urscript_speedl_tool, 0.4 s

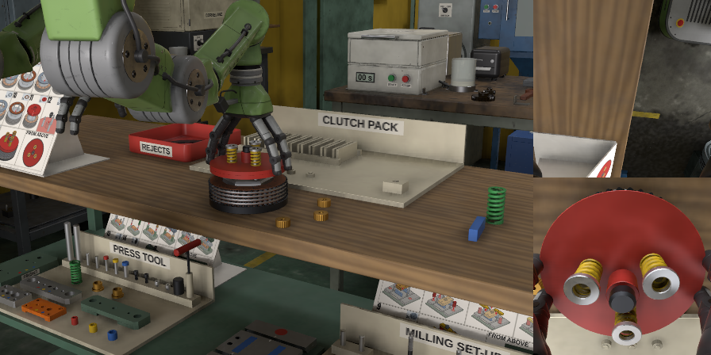R -40 322 1231, 0 100 0, -84 0 54, 126, tips 19 -75 145, 18 76 145, -18 76 145, -18 -76 145. L -339 265 1329, 0 100 0, -48 0 -88, 126, tips 18 91 135, 18 -91 136, -18 -90 136, -18 91 136. Base. Camera 1302, 0 28 96, 100 2 0

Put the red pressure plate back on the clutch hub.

speedl(in_tool([0.001, 0.002, 0.024, 0.00, 0.01, 0.01]), a=5) # right
rq_move(12) # right
set_thumb([0.002, 0.003, 0.000]) # right
set_index([0.003, 0.000, 0.000]) # right
set_middle([0.003, 0.003, 0.000]) # right
set_ring([0.000, 0.000, 0.000]) # right
speedl(in_tool([0.000, 0.000, 0.000, 0.00, 0.00, 0.00]), a=5) # left
rq_move(1) # left
set_thumb([0.000, 0.000, 0.000]) # left
set_index([0.000, 0.000, 0.000]) # left
set_middle([0.000, 0.000, 0.000]) # left
set_ring([0.000, 0.000, 0.000]) # left
set_base([0.000, 0.000, 0.000])
